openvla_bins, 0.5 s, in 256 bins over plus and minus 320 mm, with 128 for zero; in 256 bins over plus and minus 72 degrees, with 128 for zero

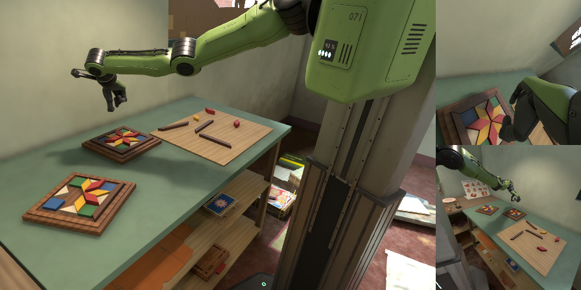R -385 -132 1061, 0 89 45, 4 -45 89, 17, tips 17 25 106, 17 70 108, 6 44 74, -10 40 66. Base. Camera 572, 9 -88 -47

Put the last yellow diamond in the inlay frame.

137 110 145 129 150 145 45 128 128 128 128 128 128 128 128 128 128 128 128 128 128 128
